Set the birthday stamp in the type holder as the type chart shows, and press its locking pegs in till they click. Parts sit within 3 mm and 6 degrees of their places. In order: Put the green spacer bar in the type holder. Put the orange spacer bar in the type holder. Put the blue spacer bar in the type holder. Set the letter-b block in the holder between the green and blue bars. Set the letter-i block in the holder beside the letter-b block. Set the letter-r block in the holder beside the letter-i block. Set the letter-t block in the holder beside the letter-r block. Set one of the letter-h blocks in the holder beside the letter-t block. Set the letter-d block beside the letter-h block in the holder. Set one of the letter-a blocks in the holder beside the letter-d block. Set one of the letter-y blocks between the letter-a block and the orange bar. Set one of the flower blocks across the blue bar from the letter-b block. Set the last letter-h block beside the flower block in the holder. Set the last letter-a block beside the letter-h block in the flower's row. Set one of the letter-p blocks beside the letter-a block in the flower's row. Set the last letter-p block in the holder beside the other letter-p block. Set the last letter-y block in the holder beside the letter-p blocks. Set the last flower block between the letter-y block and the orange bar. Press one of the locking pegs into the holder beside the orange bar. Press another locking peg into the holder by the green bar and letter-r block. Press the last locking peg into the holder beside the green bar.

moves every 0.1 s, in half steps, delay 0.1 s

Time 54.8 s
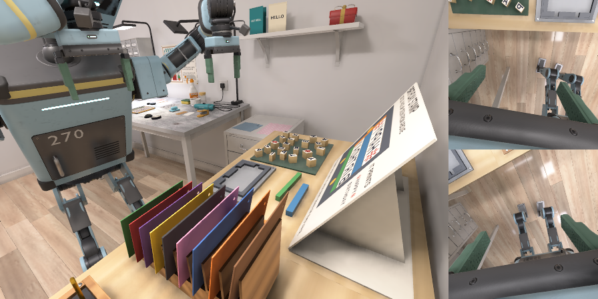C524 R429516378501600500426500432110e384497327 L499520445501600499427500432110e477484517

hold
B505501500
B516503499
B532506498
B546509497
B553511497
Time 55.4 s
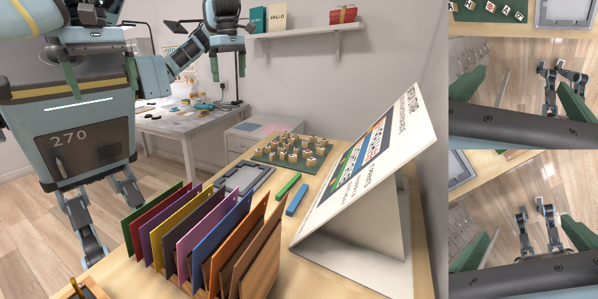C524 R438516371501600500426500433110e393496319 L508520437501600499426500432110e487484509

B556511497
B551510497
B542508497
B528506498
B513503499
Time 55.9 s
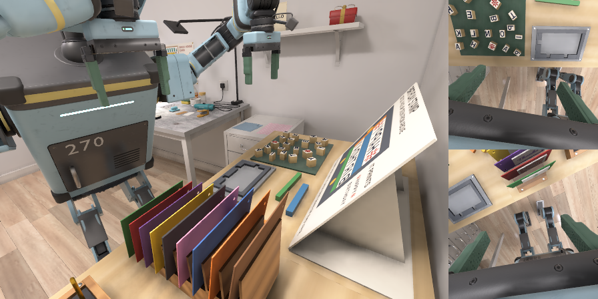C524 R459517354500600500425500434110e412497304 L530520420500600500426500433110e508484493

hold
hold
hold
hold
hold
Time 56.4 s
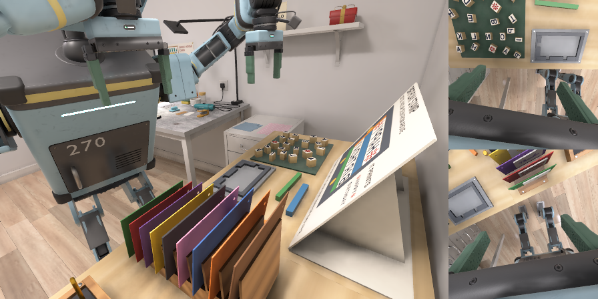C524 R458516355501600500425500434110e412496304 L529520420501600500426500433110e509484493

hold
hold
R487510482e473490481 L507518486500516500460
R472524461e443480461 L516540473500536500460
R458540441e421484447 L523564459500552500460
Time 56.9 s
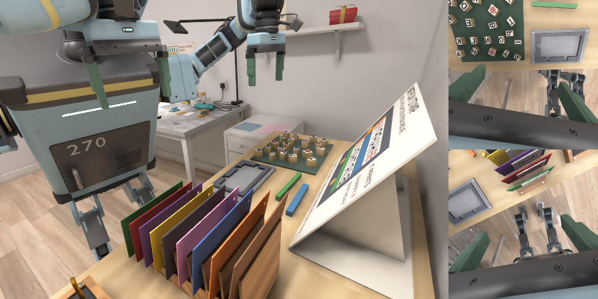C524 R456519351501600500425500434110e407495300 L531524418501600500418500443110e511484490

R449554431e405486444 L527580451500560500500
R446562428e396486449 L530590448500564500500
R445564426e399498455 L531590450498564501500
R446566428501500502500e410526456 L531592450498564501460
R447566429 L529592451499564498460
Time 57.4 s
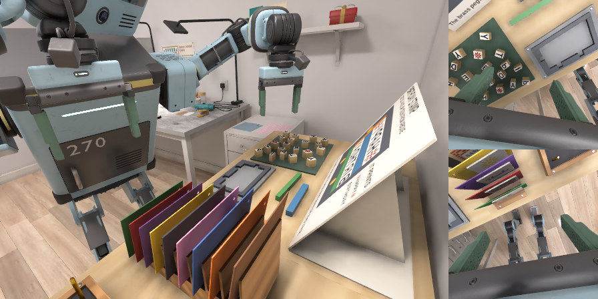C524 R442535332501600500425501434110e381495286 L539547405499600500400499497073e519486478

R449568428 L529592451499562498460
R450568432 L529592451497562500464
R459560446 L529592451497562500500
R473546462 L528590455499558498500
R486526480 L524576464499546498500
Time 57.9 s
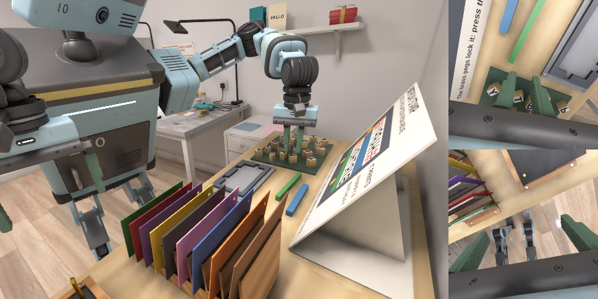C524 R431551316500600500425500434110e364507280 L547572392500600501414500552023e527491461

L516558473499532498500
L508530485497518500500
L502510496
hold
hold
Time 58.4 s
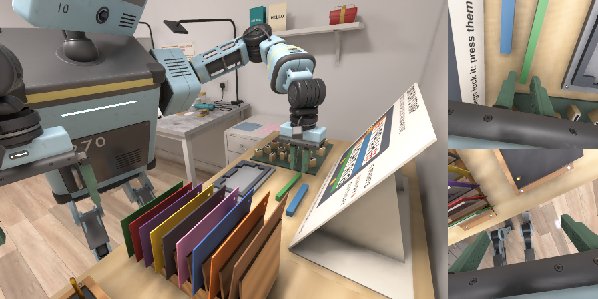C524 R430552315500600500425500434110e363508279 L549580388500600500424500565023e529494456

L498518501
L498536504
L498538504
L498526501
L500514500
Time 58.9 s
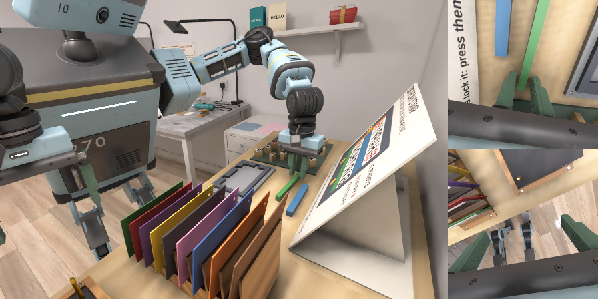C524 R430552315500600500425500434110e363508279 L549586389500600500424500565023e530496455

L500504500500500500477
hold
hold
hold
L500498500
L500486500
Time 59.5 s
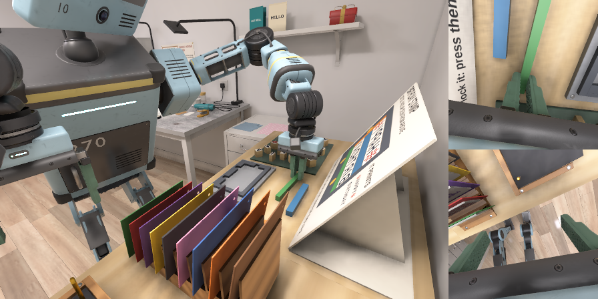C524 R430552315500600500425500434110e363508279 L549587389500600500424500565011e530497455

L496472501
L472468513500498500500
L444470527500496500500
R500500500 L416476543500494500500
L397480551501494502500
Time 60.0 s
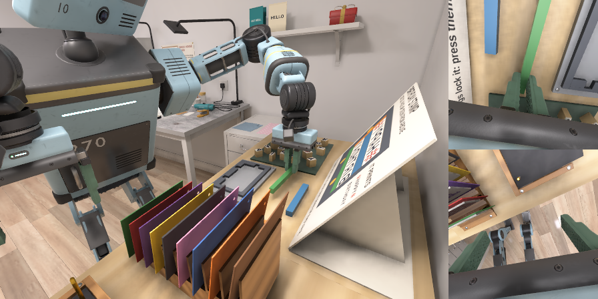C524 R430552315500600500425500434110e363508279 L540580392500600499422501563011e528493464

L389486555501494502500
L392492552501494502500
L409500544501494502500
L434506533
L463506518501498502500
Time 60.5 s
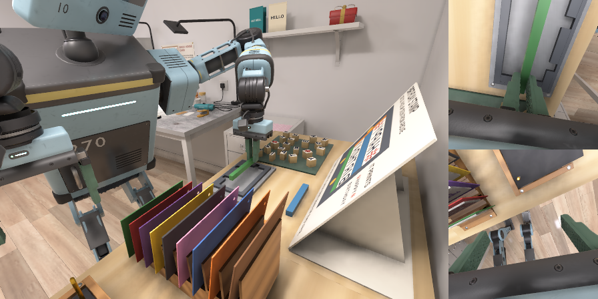C524 R430552315500600500425500434110e363508279 L514578405500600499419501559011e524495477

hold
hold
hold
L498506501505500493500
L497512503509500489500
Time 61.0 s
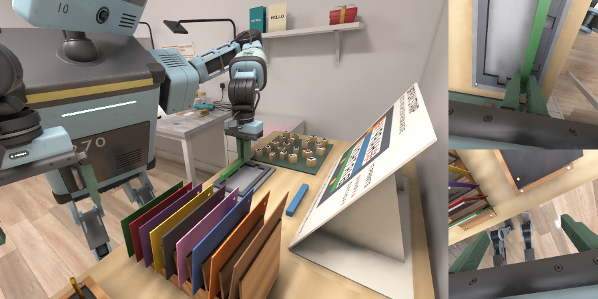C524 R430552315500600500425500434110e363508279 L511579407500600500419500558011e524494475

L498514501
L500514500
L497510497
L495506494
L496508495495500504500
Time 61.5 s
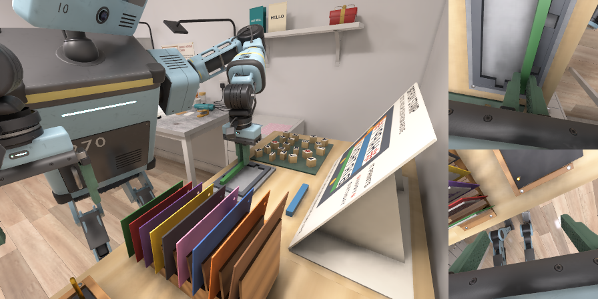C524 R430552315500600500425500434110e363508279 L510582406504600504419501558011e525492470

L497514500490500506500
L497514503491500505500
L494510505497500503500
hold
hold
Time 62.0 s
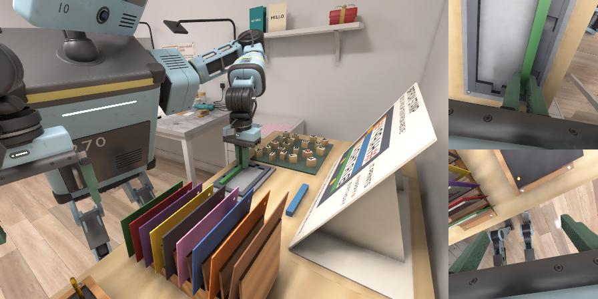C524 R430552315500600500425500434110e363508279 L510585407501600499419502558011e525496475

hold
L498502501502500499510
L498502501502500499507
hold
L498502501501500502500
L498486501
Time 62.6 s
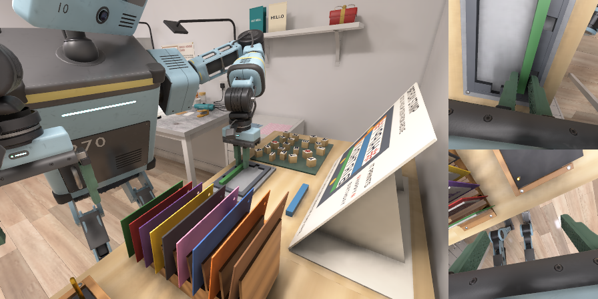C524 R430552315500600500425500434110e363508279 L509585407502600499419502558018e525496474

L498456501
L503446485499508498505
L506464455497524497500
L513486423496542495500
L515496398496556495500
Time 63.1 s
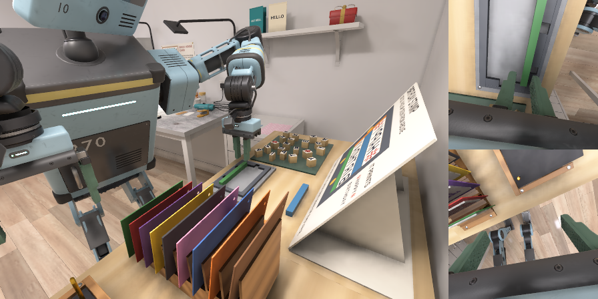C524 R430552315500600500425500434110e363508279 L510576401502600498426503567023e525489468

L516500386493562495500
L515502382492564497500
L515506382490564498500
L515508379489564499500e513532420
L515508379489564499500e516552426
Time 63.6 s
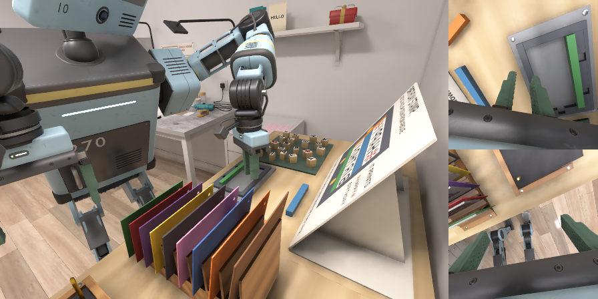C524 R430552315500600500425500434110e363508279 L514576370503600491475510596023e527488440

L515510382490564501500e516564429
L513514395490558501500e512568437
L511516420492544499500e507560449
L507514449494528500500
L505506478
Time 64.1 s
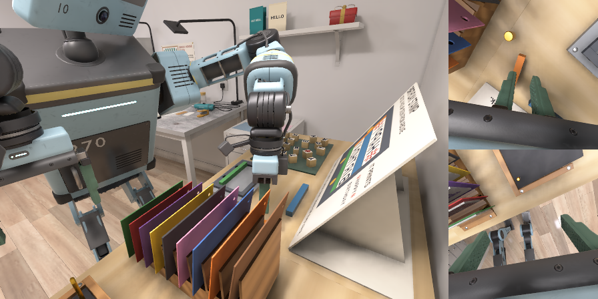C524 R430552315500600500425500434110e363508279 L517580344496599484523516596023e530503425

L503502495497502500500
hold
L501500502
L501500502500500500500
L500502500
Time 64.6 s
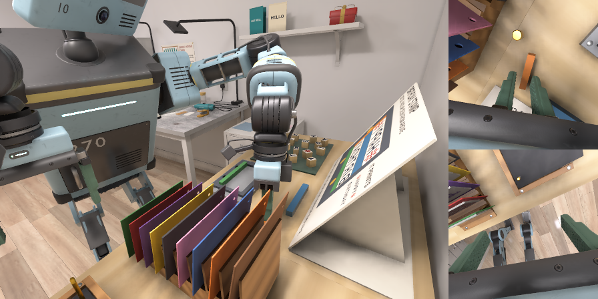C524 R430552315500600500425500434110e363508279 L518580342495598483526517595023e530503425

L500516503
L498532504500502500500
L498534504
L498526501
L500514500
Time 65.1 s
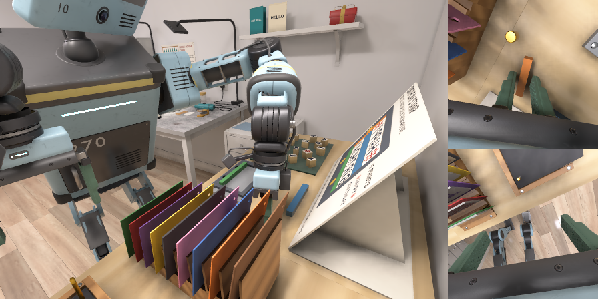C524 R430552315500600500425500434110e363508279 L518586343495598483527517595023e530506424

L500504500
hold
L500500500500500500477
L500500500
hold
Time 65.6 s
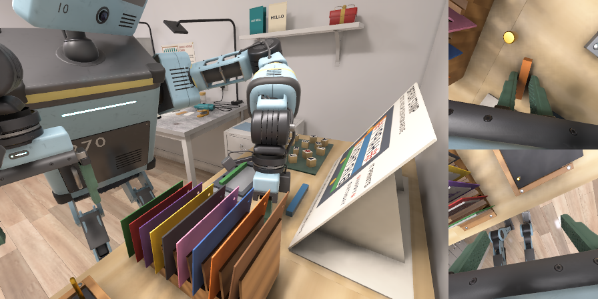C524 R430552315500600500425500434110e363508279 L518587343495598483527517595012e530506424

hold
L500498500
L500486500
L501474504
L502470527502504499500
L503476556504510499500
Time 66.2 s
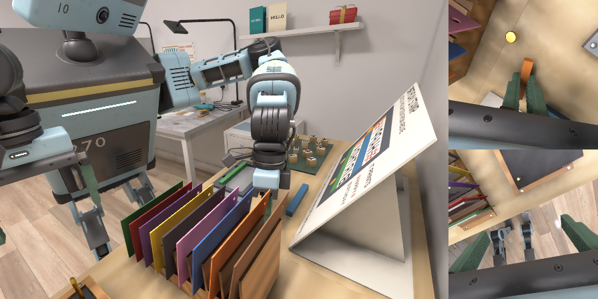C524 R430552315500600500425500434110e363508279 L518583344496598483527517595011e530503426

L505482583507514499500
L505484601509516498500
L504486607510518497500
L506488608510518497500e504506594
L506490608510518497500
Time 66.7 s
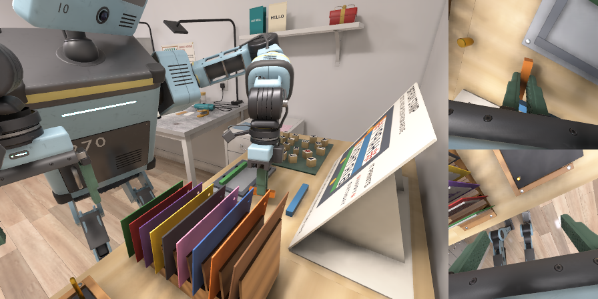C524 R430552315500600500425500434110e363508279 L519579368496599490541510591011e532502449

L507492610509518495500
L505496611509518495500
L506498605507518496500
L504504588507516496500
L503508566506512498500
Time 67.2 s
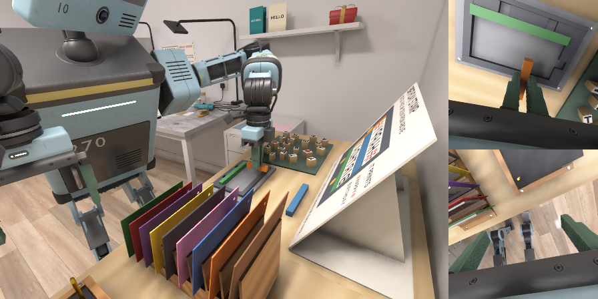C524 R430552315500600500425500434110e363508279 L520577397499600497555503584011e528508475

L503506534504506499500
hold
hold
hold
L500512500499500498500
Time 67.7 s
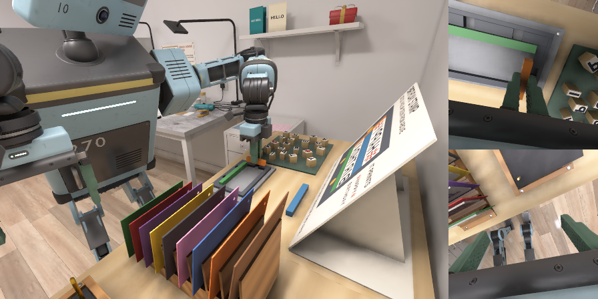C524 R430552315500600500425500434110e363508279 L520578403500600500558500581011e527510478

L500520503499500496500
L495518507
L492510506499500498500
L494512505
L498518504
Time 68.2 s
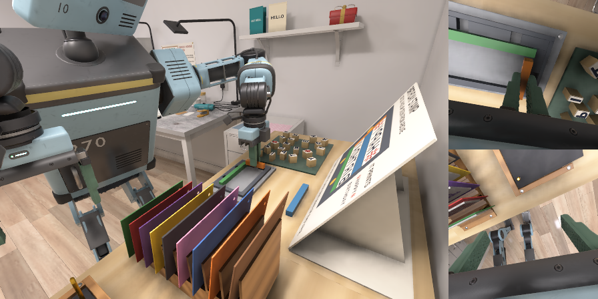C524 R430552315500600500425500434110e363508279 L519582404502600499558500581011e527511479

L503516503
L504510505
L504504505
hold
L501502502
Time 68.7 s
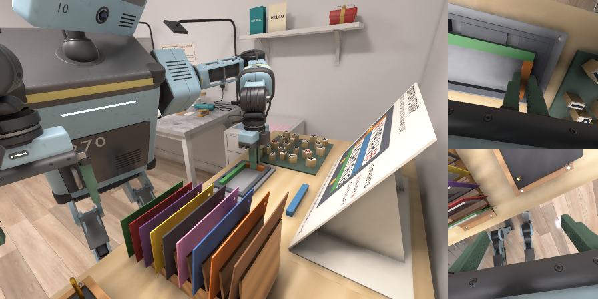C524 R430552315500600500425500434110e363508279 L520585405502600499558500581011e527512480

hold
L501502502500500500510
L501502502500500500507
hold
hold
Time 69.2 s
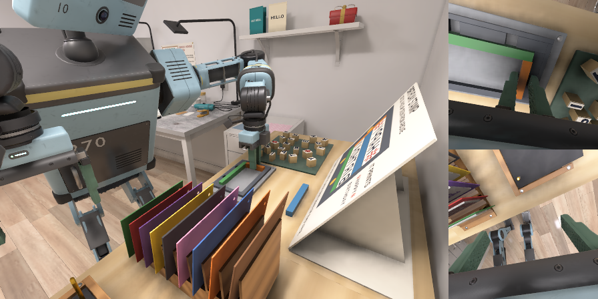C524 R430552315500600500425500434110e363508279 L520585405502600499558500581018e527512480

L500498500
L500472500
L503446495500496500509
L515450477500474500500e504482480
L531474456503446500500e516478457
L543492437501422502500e520470431
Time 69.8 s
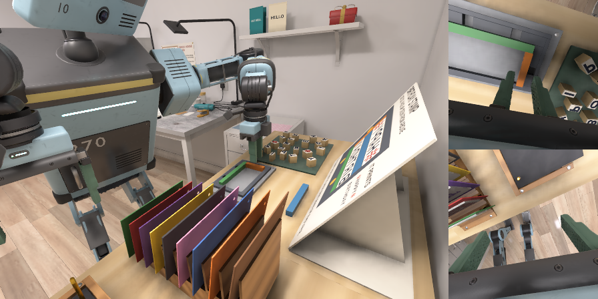C524 R430552315500600500425500434110e363508279 L522576402502600499547500588027e528509476

L553498423501406502500e519464418
L558502419500400500500e516468410
L556506418500398500500e513480413
L555510419500398500500
L554512422500402500500
